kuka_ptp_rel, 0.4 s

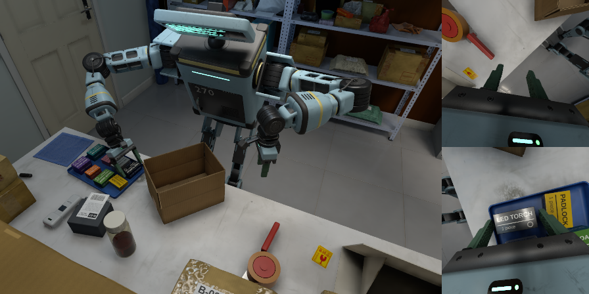R joints 107 60 -114 105 -81 41 -47, 460 -252 797, 8 45 -89, 99 -14 2, 94. L joints 147 65 -120 119 -78 84 -10, 421 324 1012, 0 0 -100, -87 -49 0, 50. Torso joints 432. Base. Camera 1121 451 1729, -69 -28 -67, -40 92 2

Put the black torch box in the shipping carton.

R: PTP_REL {A1 -0.01, A2 0.14, A3 -0.04, A4 0.21, A5 -0.19, A6 -0.07, A7 0.11}
R: GRIP(88.4)
